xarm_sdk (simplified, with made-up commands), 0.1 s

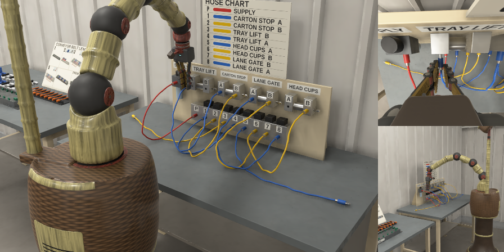R 790 34 229, 10 -2 -100, -25 -97 0, 13. Base. Camera -930 -726 805, 85 37 -38, 39 -92 -2
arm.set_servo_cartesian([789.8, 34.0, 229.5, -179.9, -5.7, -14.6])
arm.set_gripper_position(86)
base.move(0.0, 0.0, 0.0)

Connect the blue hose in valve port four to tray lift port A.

arm.set_servo_cartesian([798.6, 31.7, 230.9, -179.9, -5.8, -14.7])
arm.set_gripper_position(3)
base.move(0.2, 0.0, 0.0)
